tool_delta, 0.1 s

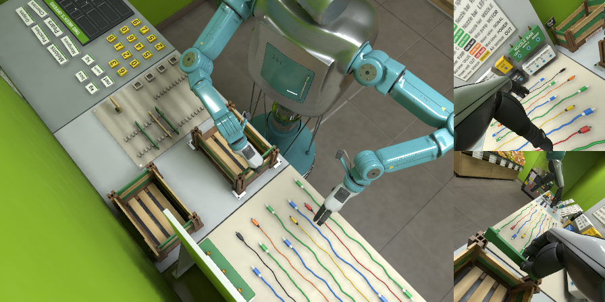R 99 1310 487, 5 100 5, 66 0 -75, 1, tips 15 38 124, 24 54 125, 6 54 125. L 335 1257 321, 0 100 0, 63 0 77, 96, tips 15 12 123, 21 -106 124, 4 -106 125. Base. Camera 1476, 0 92 38, 100 0 0

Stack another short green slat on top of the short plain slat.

R500499503497499500499t502514495i498493497m499493497 L500500500
